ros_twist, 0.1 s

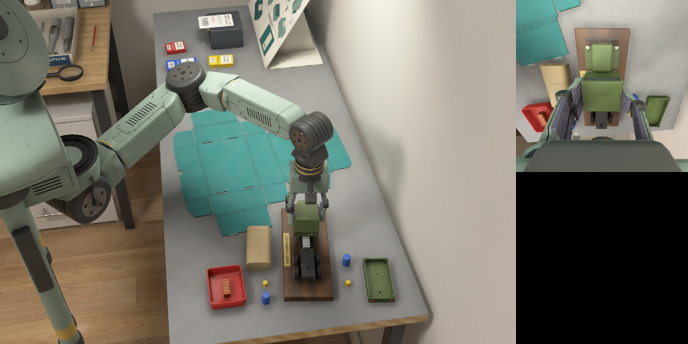R 684 -205 102, -1 0 -100, 88 -47 0, 57. Base. Camera 145 -1025 1183, 33 64 -69, 88 -47 -2

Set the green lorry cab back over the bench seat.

twist: {linear: {x: 0.000, y: 0.000, z: -0.015}, angular: {x: 0.00, y: 0.00, z: 0.00}}
gripper: {position: 0.052}
cmd_vel: {linear: {x: 0.000, y: 0.000}, angular: {z: 0.00}}
